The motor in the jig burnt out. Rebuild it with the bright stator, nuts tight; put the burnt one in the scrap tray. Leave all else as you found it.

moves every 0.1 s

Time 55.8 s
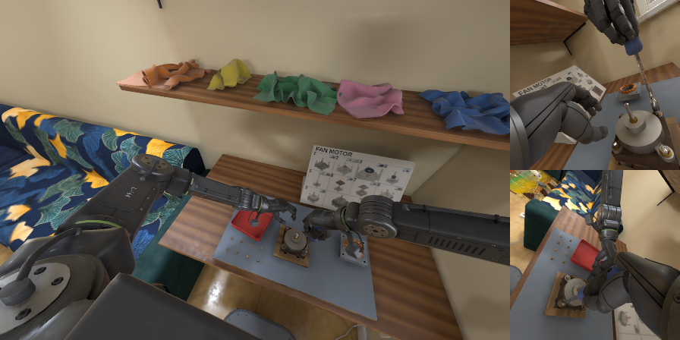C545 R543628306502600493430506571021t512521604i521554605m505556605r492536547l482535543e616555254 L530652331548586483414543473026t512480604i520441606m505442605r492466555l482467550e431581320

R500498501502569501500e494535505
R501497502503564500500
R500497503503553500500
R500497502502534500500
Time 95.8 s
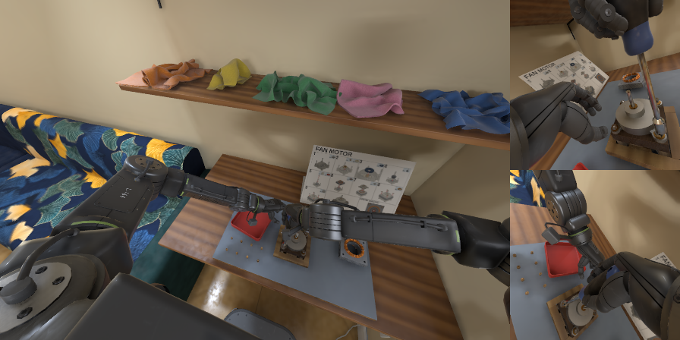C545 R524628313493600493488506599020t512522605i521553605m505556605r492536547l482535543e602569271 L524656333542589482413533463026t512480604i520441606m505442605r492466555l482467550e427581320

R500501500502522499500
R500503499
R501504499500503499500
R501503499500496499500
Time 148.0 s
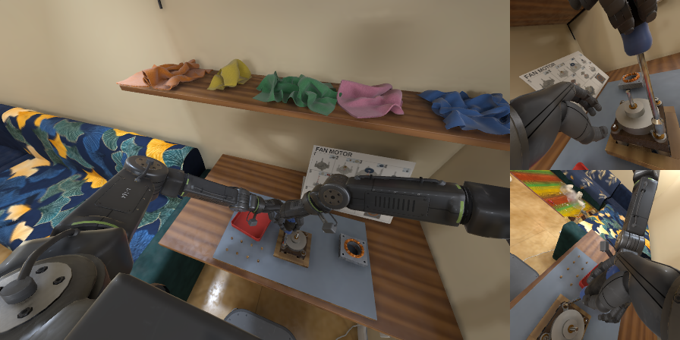C545 R525629312505599489402507521019t513523605i520552606m505556605r492536546l482535543e601554273 L525656333542589482413533463026t512480604i520441606m505442605r492466555l482467550e428581320

R503501497499434502500
R502501498499438502500e470521522
R501501498499450501500
R500501498500469501500
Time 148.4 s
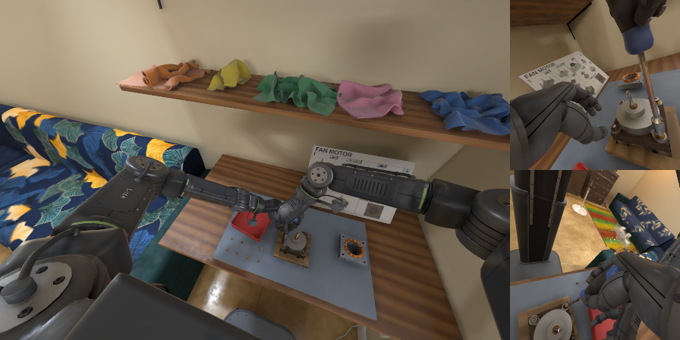C545 R526629311510599493410506458019t512522605i520552605m505556605r492536546l482535543e594563278 L525656333542589482413533462026t512480604i520441606m505442605r492466555l482467550e428581319

hold
hold
hold
hold
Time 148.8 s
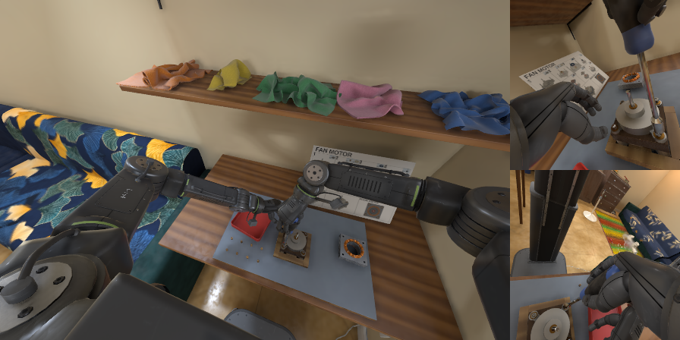C545 R526629311510599494413506450019t512522605i520552605m505556605r492536546l482535543e592563280 L524656333542589482413533463026t512480604i520441606m505442605r492466555l482467550e428581319

R499496499e498497502 L502503508501502504500
R499491499e500493501 L503505518502504508500
R500485500500502500500e502489500 L505507526503505511500
R501483501500505500500 L504506528503505511500
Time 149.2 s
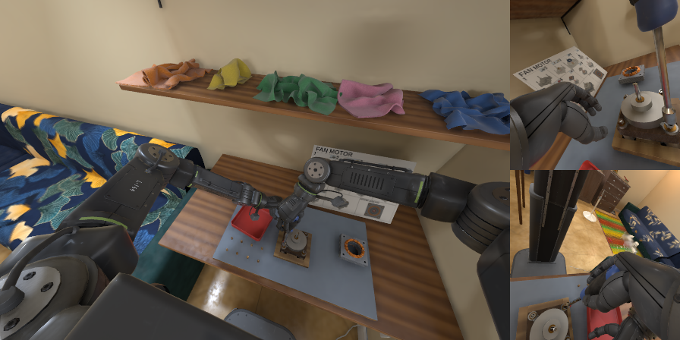C545 R526626311510599494413506451019t512522605i520552605m505556605r492536546l482535543e592560280 L525657337536592482410528466026t512480604i520441606m505442605r492466555l482467550e435575323

R502486503500514500500 L503503521503504509500
R502491506500525501500 L501500511502502505500
R503496511500538501500e518492487
R504498514500547500500
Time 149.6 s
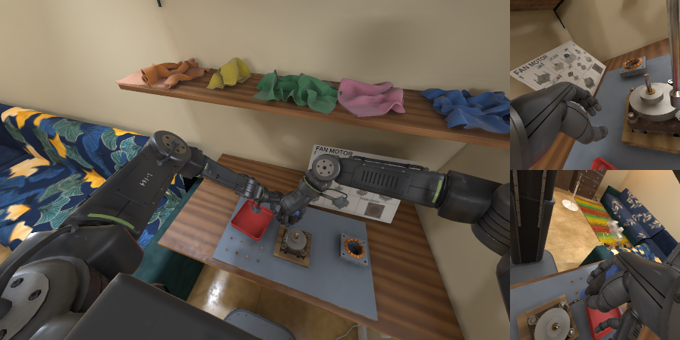C545 R526622314508599491402506479019t512522605i520552605m505556605r492536546l482535543e596557278 L525658343528594483407522469026t512480604i520441606m505442605r492466555l482467550e443568326

R504499517500553500500
R505499518500556500500
R505499518501558501500e508467491
R505499517501558501500e496453498
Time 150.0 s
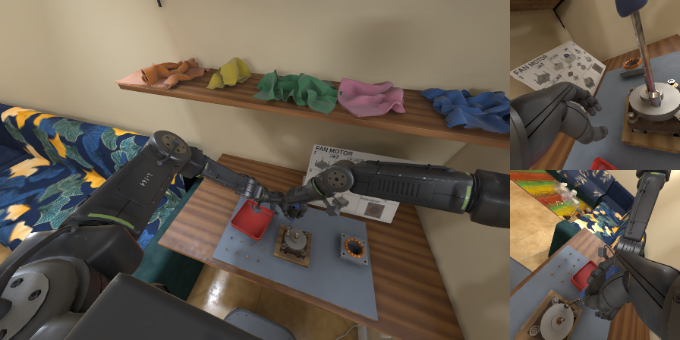C545 R527623320502599487409507540019t512522605i520552605m505556605r492536547l482535543e600551273 L525658343528594483407522469026t512480604i520441606m505442605r492466555l482467550e443569326

R504498515501555501500e488453503
R503499513501551501500e493478502
R503498513501551501500e501506500
R503498516501554501500
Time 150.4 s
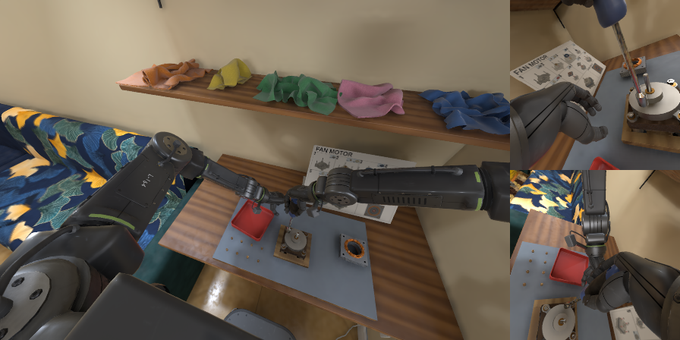C545 R529623325495599488446507584019t512522605i520552605m505556605r492536547l482535543e599542274 L526659343528594483407522469026t512480604i520441606m505442605r492466555l482467550e444569326

R505498518502554501500
R504498517502551500500
R503501513502541500500
R501504508502529499500
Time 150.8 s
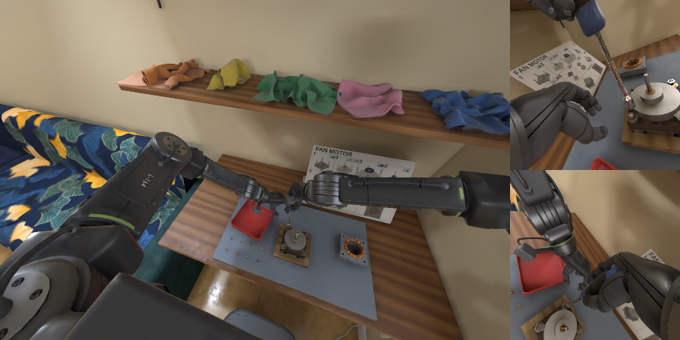C545 R530623330488599493496506600019t512522605i520552605m505556605r492536546l482535543e598549275 L525659343528594483407522469026t512480604i520441606m505442605r492466555l482467550e444569326

R501510504501517499500e491511508
R501514501e493509506
R501514500
Rt501510497i500499499
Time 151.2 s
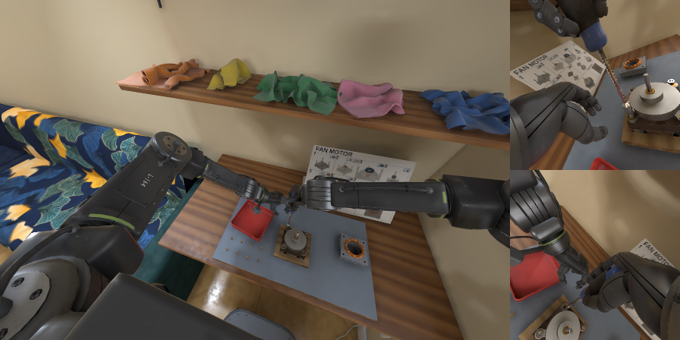C545 R530627331489599495507506600019t512522605i520552605m505556605r492536547l482535543e596552277 L525658343528594483407522469026t512480604i520441606m505442605r492466555l482467550e444569326

hold
hold
hold
R500501498
R500503498
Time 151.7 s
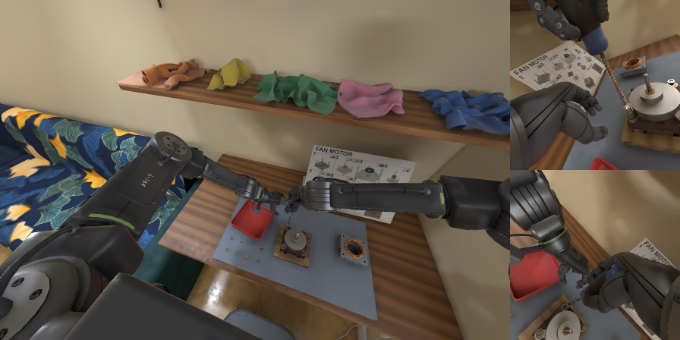C545 R530628331489599495507506600019t512522604i520552605m505556605r492536546l482535543e596553278 L525658343528594483407522469026t512480604i520441606m505442605r492466555l482467550e444569326

R500504498
R500504498
R500503498500493500500
R500502498500483500500
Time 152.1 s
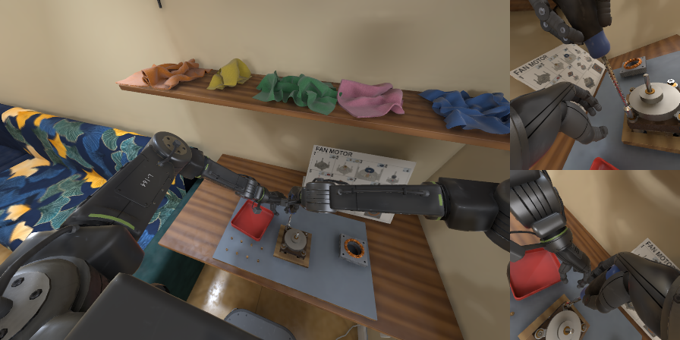C545 R530629331489599495503506600019t512522604i520552605m505556605r492536546l482535543e596554278 L526658343528594483407522469026t512480604i520441606m505442605r492466555l482467550e444569326

R500502498500463500500e507486494
R500503496499446500500
R501502496500441500500
R501501499501447501500e495483502
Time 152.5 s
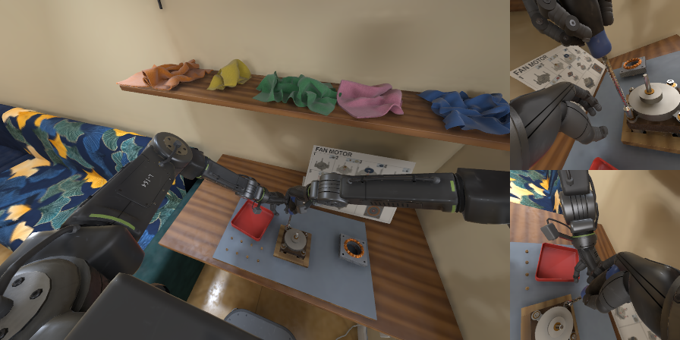C545 R530630330495599489451507587019t512523604i520552605m505557605r492536546l482535543e597547277 L526659343528594483407522469026t512480604i520441606m505442605r492466555l482467550e444569326

R501501501501454501500e504514498
R500501501501455501500e512547494 Le501499500
R501502498500446501500e508566494
R502502496499435501500
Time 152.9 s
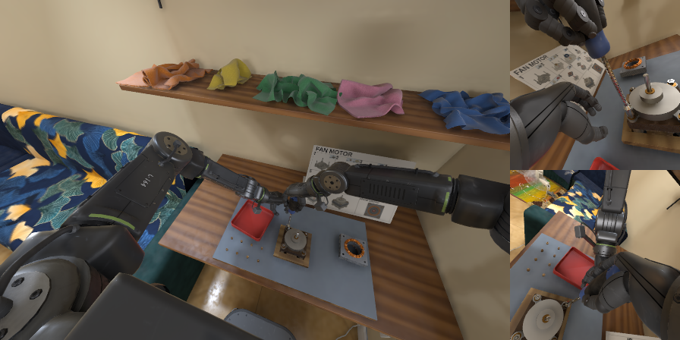C545 R530629330502599488413508549019t513522604i521552605m505556605r492536546l482535543e598555276 L525659343528594483407522469026t512480604i520441606m505442605r492466555l482467550e444569326

R503502496499427502500
R501502496499424502500e459528525
R500501497499431502500t499509498e455513527
R500501498499444501500
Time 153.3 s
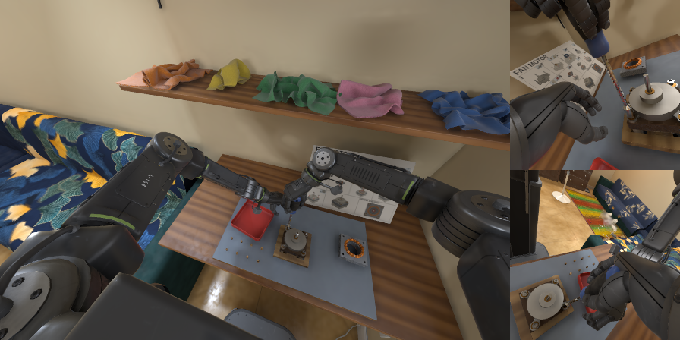C545 R531629330509599492404506472019t513522604i521552605m505556605r492536546l482535543e589567281 L526659343528594483407522469026t512480604i520441606m505442605r492466555l482467550e444569326

R500499498499467501500
R500497498500489500500
R500496498500509500500
R500495498500524500500e517493492
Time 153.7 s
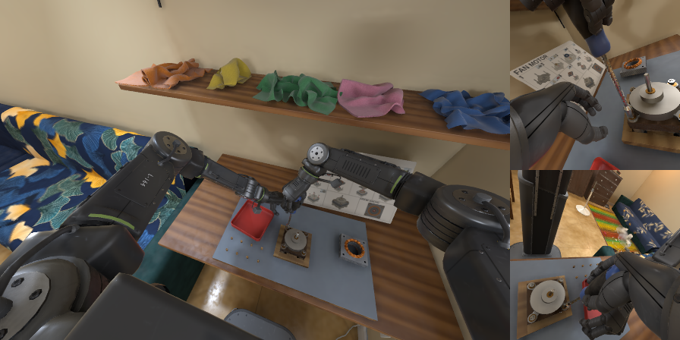C545 R531628329510599492408506461020t513522604i520552605m505556605r492536546l482535543e584567283 L526658343528594483407522469026t512480604i520441606m505442605r492466555l482467550e444569326

R499496499500542500500
R499497499501558500500
R499498500501569500500e537480477
R499498500501573501500
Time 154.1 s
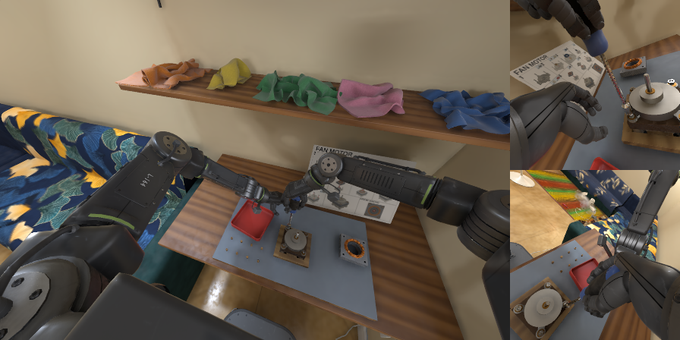C545 R531628330506599488403509522020t512522604i520552605m505556605r492536546l482535543e595563278 L525658343528594483407522469026t512480604i520441606m505442605r492466555l482467550e444569326

R498498499501568502500
R498498498501561503500e509466493
R497498498501557503500e510496493
R498498499501561502500e508521493 Le502501500
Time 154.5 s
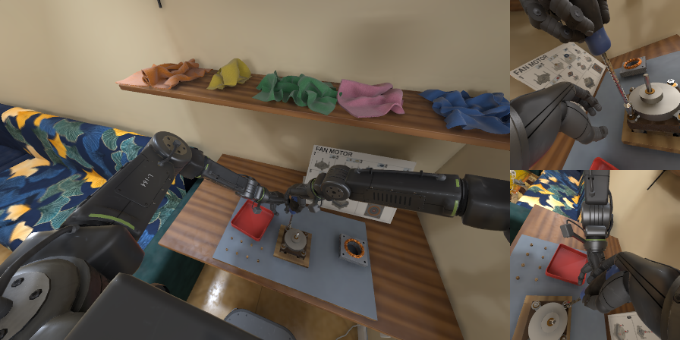C545 R530628330496599488440508579020t512522604i520552605m505556605r492536546l482535543e600552274 L526658343528594483407522469026t512480604i520441606m505442605r492466555l482467550e444569326

R499498502502566501500
R500497503503561501500
R500497503503549501500
R500499502502531501500
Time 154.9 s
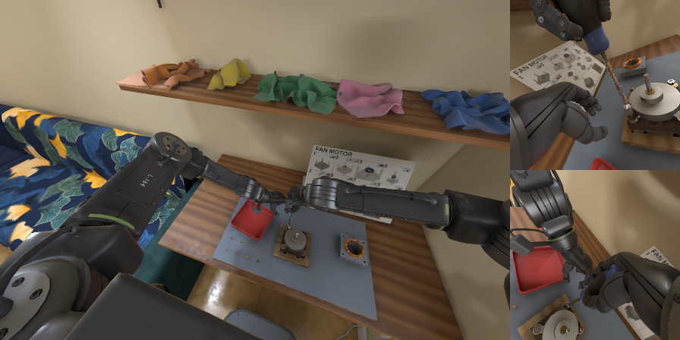C545 R530628331489599494498506600020t512522604i520552605m505556605r492536546l482535543e600562274 L525658343528594483407522469026t512480604i520441606m505442605r492466555l482467550e443569326

R500502500
R500504499
R500504499500500499500
R500503498500492499500
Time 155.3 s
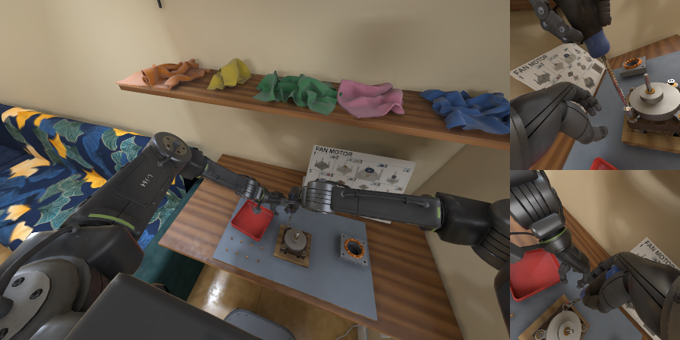C545 R530629331488599495506505600019t512522604i520552605m505556605r492536546l482535543e598564275 L525658343528594483407522469026t512480604i520441606m505442605r492466555l482467550e444569326

R500502498500481499500e506493496
R500502497499461500500
R500502496499444500500
R501502497499437500500
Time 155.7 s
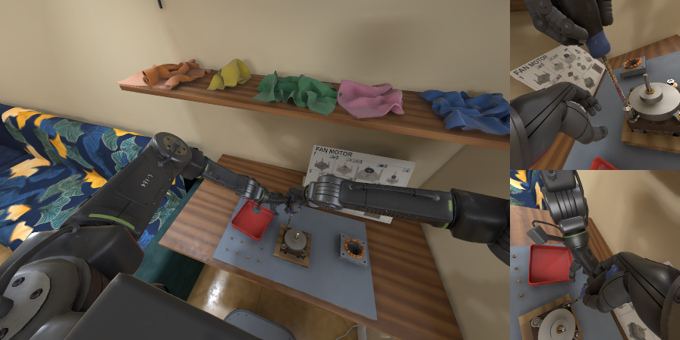C545 R530629331492599491472507596019t513523604i521552605m505557605r492536546l482535543e601560274 L526659343528594483407522469026t512480604i520441606m505442605r492466555l482467550e444569326

R502502498501438501500
R502501500501440501500
R502501499500437501500
R501502498500432501500
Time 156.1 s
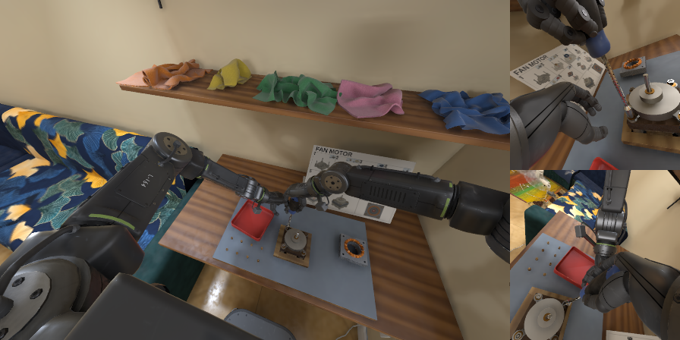C545 R531629330502599488413508549019t513523604i521553605m505557605r492536546l482535543e600559275 L526659343528594483407522469026t512480604i520441606m505442605r492466555l482467550e444569326

R501502497499427502500
R501502497499425502500e458523526
R500501497499432502500
R499501498499444502500e456504526
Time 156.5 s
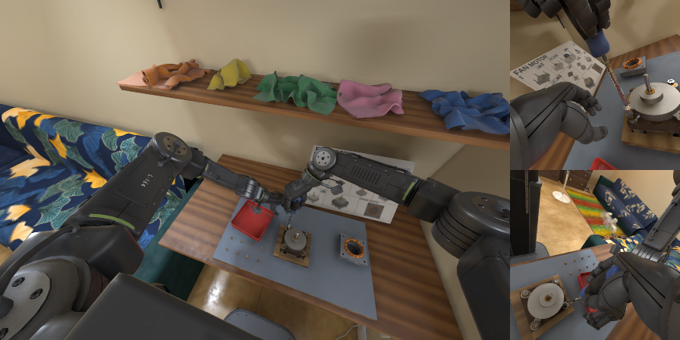C545 R531629330509599492404507473019t513523604i521552605m505557605r492536546l482535543e589567281 L526659343528594483407522469026t512480604i520441606m505442605r492466555l482467550e444569326

R499499498499467501500
R499497498500489500500
R500496498500509500500t498510498i499500500
R500495498500523500500
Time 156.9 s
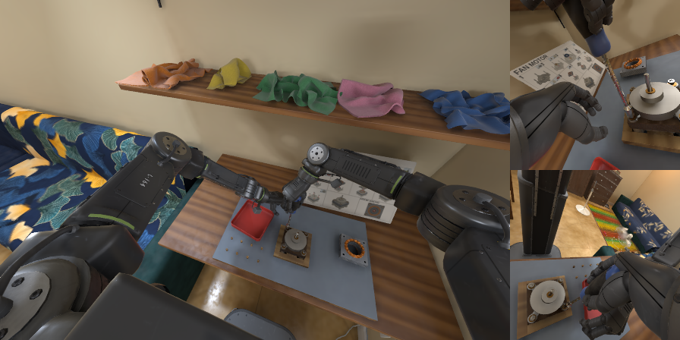C545 R531628329510599492408506461020t512522604i520552605m505556605r492536546l482535543e584567283 L526658343528594483407522469026t512480604i520441606m505442605r492466555l482467550e444569325

R500496499500542500500e530495482
R499497499501558500500e537490478
R499498500501569501500e540480474
R498498500501573502500
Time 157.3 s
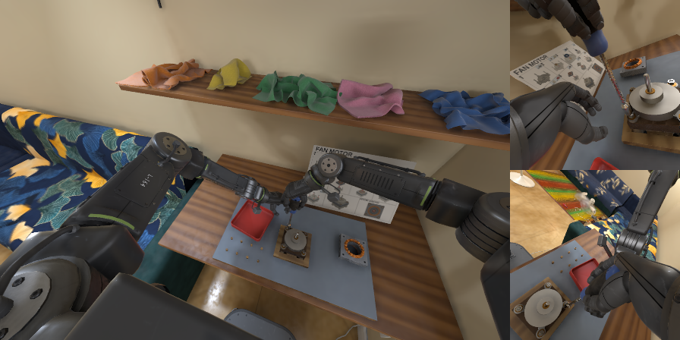C545 R531628330506599488403508522020t512522604i520553605m505556605r492536546l482535543e595564277 L525659343528594483407522469026t512480604i520441606m505442605r492466555l482467550e443569326

R498498500501569502500
R498498499501562503500e507464495
R497498498501559502500e507490494 Le502501500
R498498499501562502500
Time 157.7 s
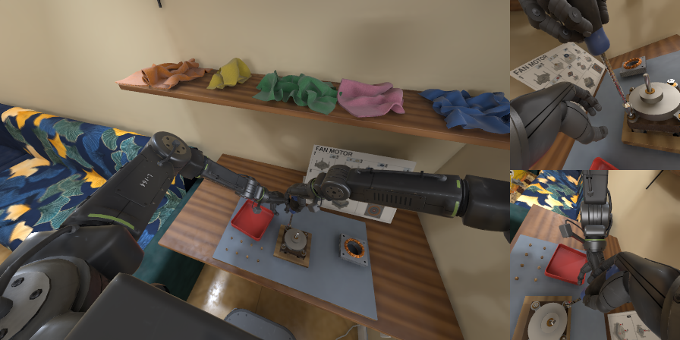C545 R530628330496599488441508580020t512522604i520553605m505557605r492536546l482535543e600553274 L526658343528594483407522469026t512480604i520441606m505442605r492466555l482467550e444569326

R499497501501566501500
R500497503503561501500
R500497503503548501500
R500498502502529500500
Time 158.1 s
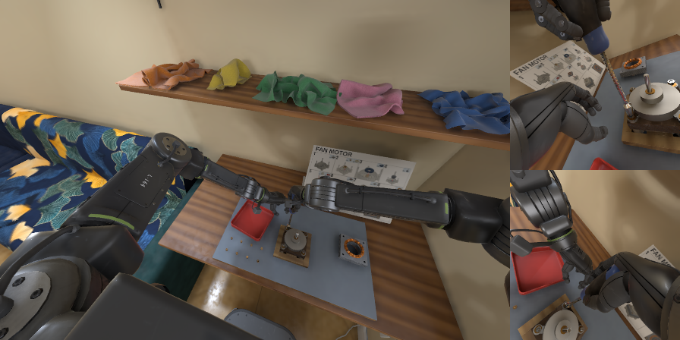C545 R530628331489599494500506600020t512523604i520553605m505557605r492536546l482535543e599561274 L525659343528594483407522469026t512480604i520441606m505442605r492466555l482467550e443570326

R500499500501514500500
hold
hold
hold
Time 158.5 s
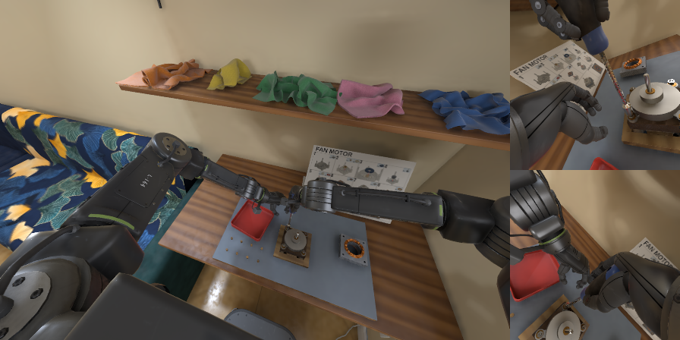C545 R530628331488599495507506600020t512522604i520553605m505557605r492536546l482535543e598562275 L525659343528594483407522469026t512480604i520441606m505442605r492466555l482467550e443570326

R500500499
R500502499
R500504499
R500504498500499500500
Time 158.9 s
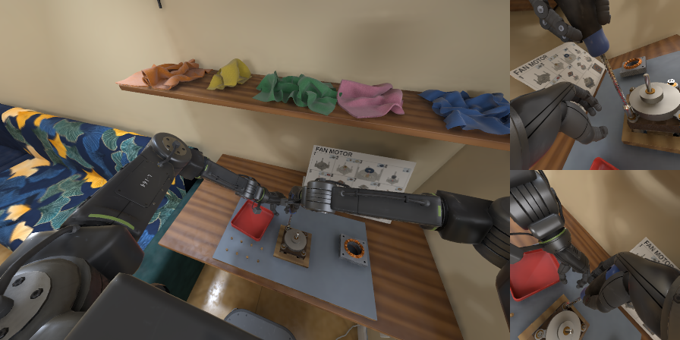C545 R530629331488599495507506600020t512523604i520553605m505557605r492536546l482535543e598563275 L525659343528594483407522469026t512480604i520441606m505442605r492466555l482467550e443570326

R500503498500492500500
R500502498500482500500t501509498i500499500
R500502497499463500500e510487493
R499502496499446500500
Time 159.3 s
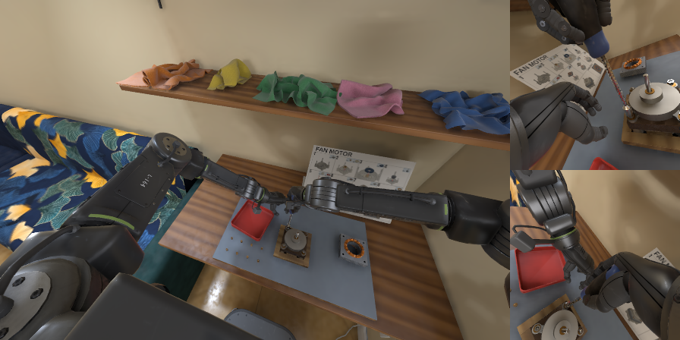C545 R530629331491599492482506598019t512523604i520553605m505557605r492536546l482535543e600561274 L526659343528594483407522469026t512480604i520441606m505442605r492466555l482467550e444570326

R500502496499438500500e500469501 Le502499500
R501502498500439501500
R501501500500442501500e497509502
R501501500500439502500e494538502
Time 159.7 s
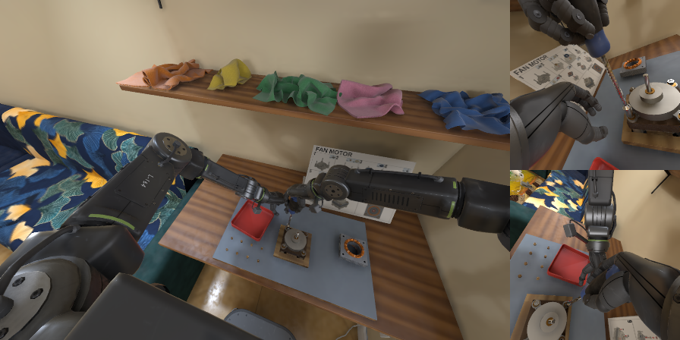C545 R530629330499599488425508566019t513523604i520553605m505557605r492536546l482535543e600555275 L526659343528594483407522469026t512480604i520441606m505442605r492466555l482467550e444570326

R501502497499432502500
R501502496499425502500
R501502496499423502500
R500501496499430502500
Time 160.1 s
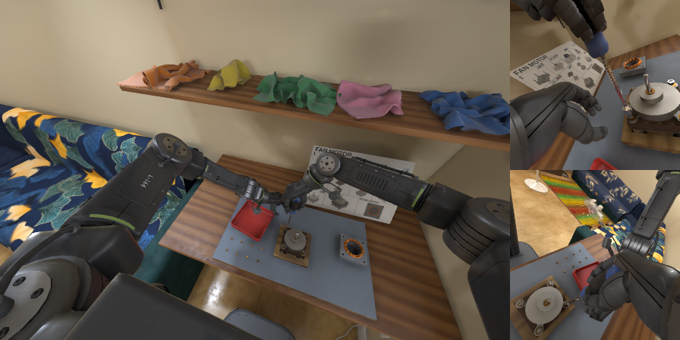C545 R531630330508599490401507491019t513523604i520553605m505557605r492536546l482535543e593568278 L525659343528594483407522469026t512480604i520441606m505442605r492466555l482467550e444570326

R500501497499443502500e458503525
R500499498499465501500
R500497498499487500500
R500496498500507500500t499510497
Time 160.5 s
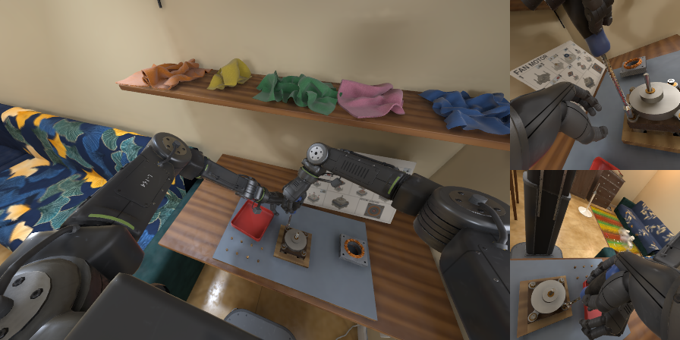C545 R531629329510599493411506456020t513522605i520552605m505556605r492536546l482535543e584568284 L526659343528594483407522469026t512480604i520441606m505442605r492466555l482467550e444569325

R500495498500522500500e516495492
R499496498500540500500e528493485
R499498499500556500500e536488479
R498498500501568500500
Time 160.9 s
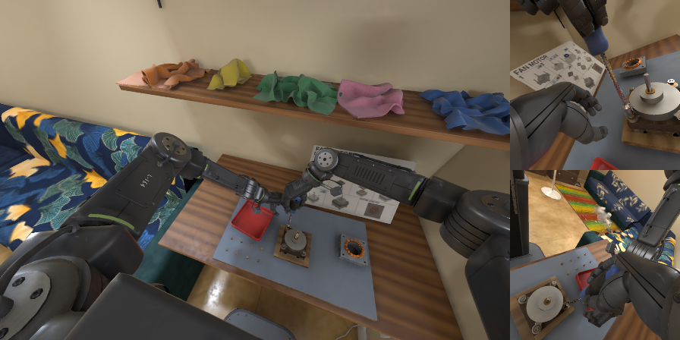C545 R531628329508599489400508499020t512522604i520552605m505557605r492536546l482535543e591565280 L525659343528594483407522469026t512480604i520441606m505442605r492466555l482467550e443569326

R499498500501573501500
R498497500501570502500e521461486
R498497499501563503500e511463492
R497498498501559502500e507487494 Le502500500
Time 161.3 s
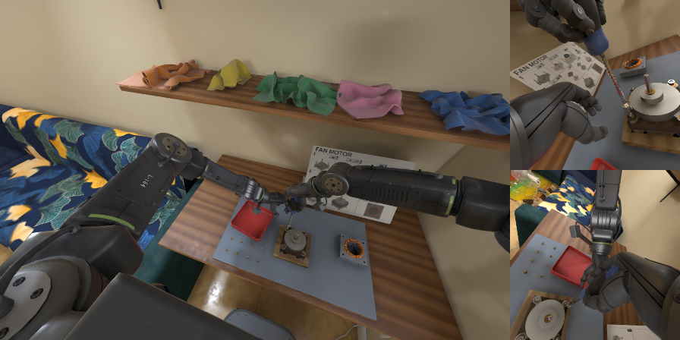C545 R530629330498599487428508569020t512522604i520552605m505557605r492536546l482535543e599555275 L525659343528594483407522469026t512480604i520441606m505442605r492466555l482467550e443570326

R497499499501562501500
R498498501501566501500
R500497503503561501500
R501497503503549501500
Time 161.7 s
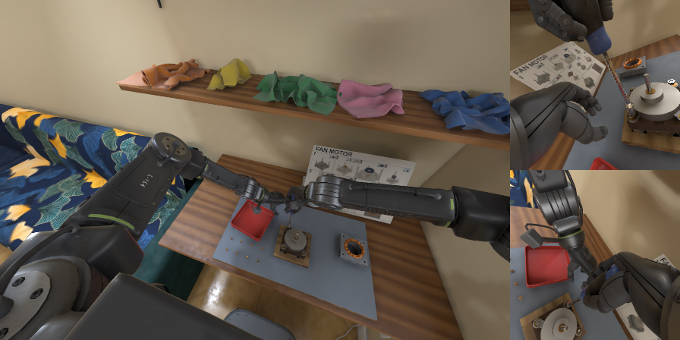C545 R530628330490599491487507599020t512523604i520552605m505557605r492536546l482535543e600559274 L525659343528594483407522469026t512480604i520441606m505442605r492466555l482467550e443569326

R500499502503531500500
R500501500501516500500
R500503499
R500504499500500500500
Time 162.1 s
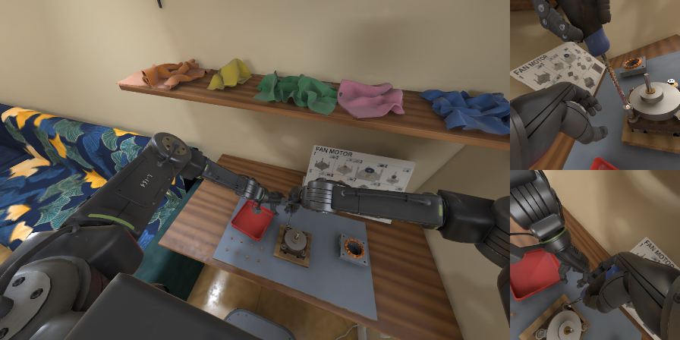C545 R530629331488599495507506600020t512523604i520552605m505557605r492536546l482535543e598562275 L526659343528594483407522469026t512480604i520441606m505442605r492466555l482467550e443569326

R500503499500492500500
R500502498500480500500
R500502497500461499500
R500502496499444499500e508478495
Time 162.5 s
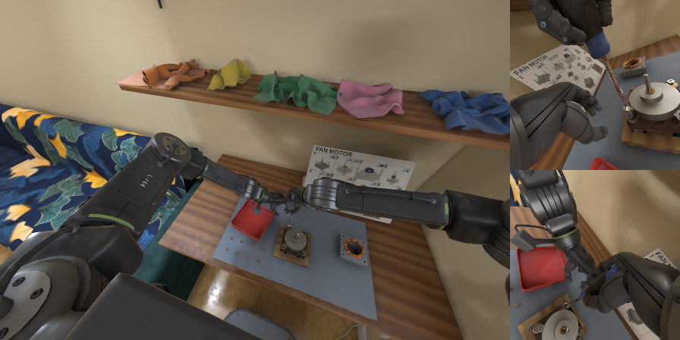C545 R530630330491599491481507598020t512523604i520553605m505557605r492536546l482535543e600561274 L526659343528594483407522469026t512480604i520441606m505442605r492466555l482467550e444570326

R500501497500437500500e502474501
R501497498501438501500t500508498
R501496499501440502500e497510502
R501497499501436502500
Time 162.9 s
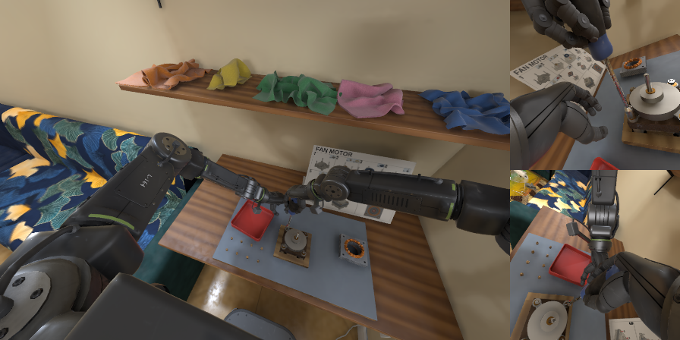C545 R530630330500599487423508563020t512523604i520553605m505558605r492536547l482535543e600556274 L525659343528594483407522469026t512480604i520441606m505442605r492466555l482467550e443569326

R500497498500430502500
R501497497499424502500
R500497497499424502500e456520528
R500497497499432502500e453508529
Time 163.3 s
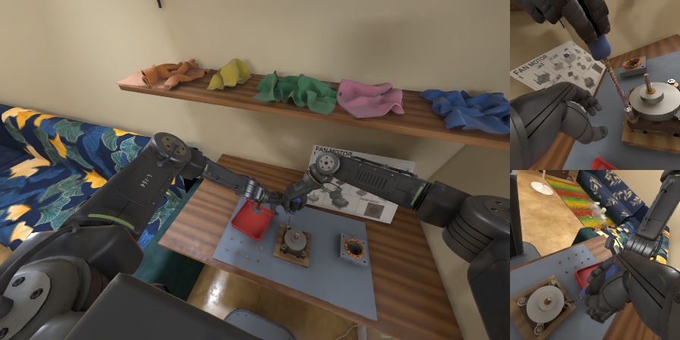C545 R531630329508599490401507487020t512523604i520553605m505557605r492536547l482535543e592567279 L525658343528594483407522469026t512480604i520441606m505442605r492466555l482467550e443569326

R499496498499447501500
R499494498500470501500
R499493498500492500500
R499493498500510500500
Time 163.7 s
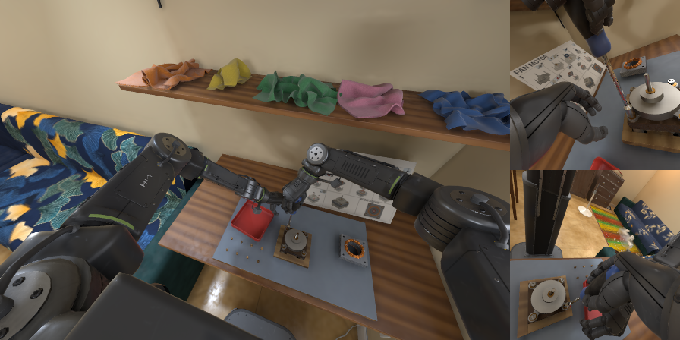C545 R531629329511599493410506457020t512522604i520552605m505556605r492536547l482535543e584567284 L526659343528594483407522469026t512480604i520441606m505442605r492466555l482467550e443570325

R500495498500525500500e518495491
R500497499500543500500e531493482
R499498500501559500500
R499498500501570500500e538478476
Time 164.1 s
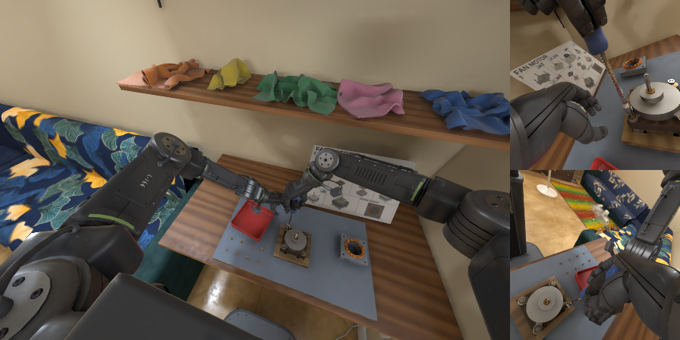C545 R531628329508599489400508503020t512522604i520552605m505556605r492536547l482535543e592565279 L525659343528594483407522469026t512480604i520441606m505442605r492466555l482467550e443569325

R498498500501573501500
R498498499501569502500
R498498499501562503500e509465493
R497498498501559503500e507492494 Le502500500
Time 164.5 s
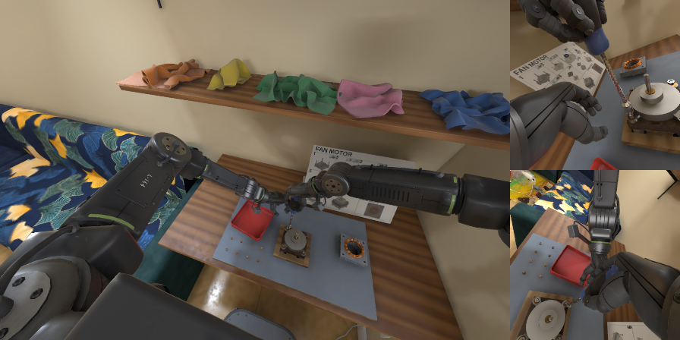C545 R530628330498599487430508571020t512522604i520552605m505556605r492536547l482535543e599554275 L525659343528594483407522469026t512480604i520441606m505442605r492466555l482467550e443569326

R498498499501563502500
R499497501502565501500
R500497503503559501500
R500497503503546501500
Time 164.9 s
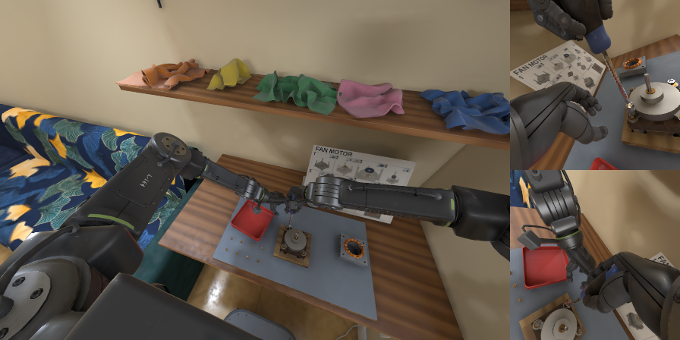C545 R530628330489599492490507599020t512522604i520552605m505557605r492536547l482535543e600558274 L525659343528594483407522469026t512480604i520441606m505442605r492466555l482467550e443570326

R500498502502528500500
hold
hold
hold
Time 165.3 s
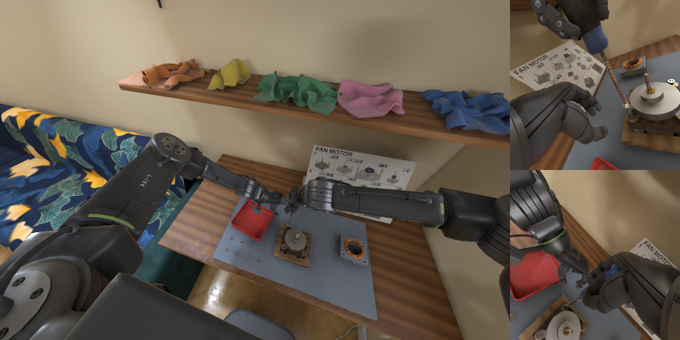C545 R530628331488599495507506600020t512522604i520552605m505557605r492536547l482535543e598561275 L525659343528594483407522469026t512480604i520441606m505442605r492466555l482467550e443570326

hold
R499500498
R499502497
R499504497
R499504497500499500500
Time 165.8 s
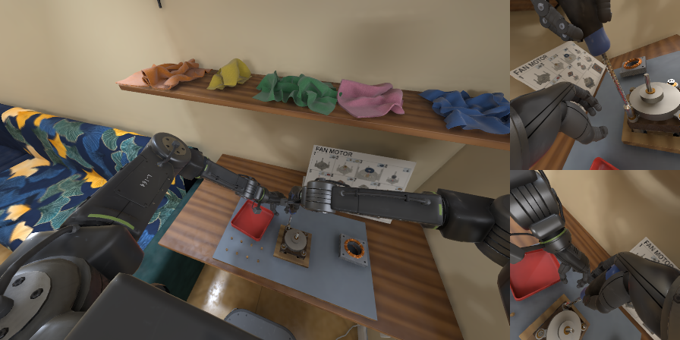C545 R530629331488599495507506600020t512522604i520552605m505557605r492536547l482535543e598562275 L525659343528594483407522469026t512480604i520441606m505442605r492466555l482467550e443570326

R499503498500492500500
R500502498500482500500
R500502497499463500500e508487494
R500502496499445500500
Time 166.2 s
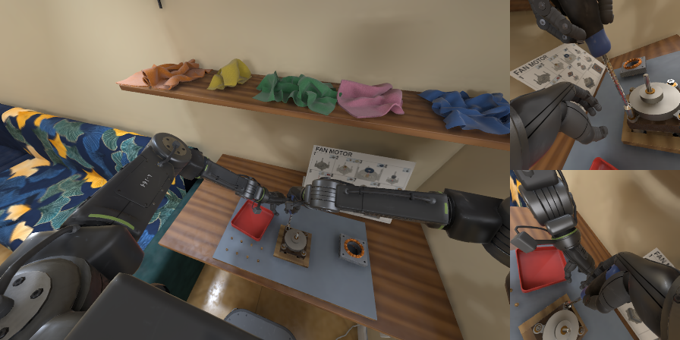C545 R530629330491599492483507598019t512523604i520552605m505557605r492536546l482535543e600561275 L526659343528594483407522469026t512480604i520441606m505442605r492466555l482467550e443570326

R501502496499438501500e500469501 Le502500500
R502502498500440501500
R501501500501443502500e497508503
R501501500501439501500e495540502 Le504498501
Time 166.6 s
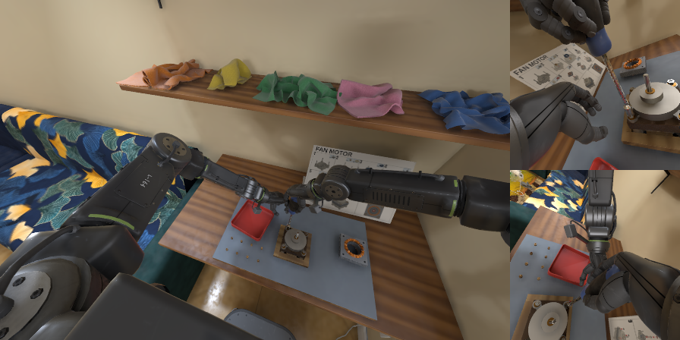C545 R530628330499599488425507566019t512523604i520552605m505557605r492536546l482535543e600553275 L526658343528594483407522469026t512480604i520441606m505442605r492466555l482467550e444569326

R500502498500432502500
R502502497499425502500
R502502496498423502500
R500501496499430502500e455516527
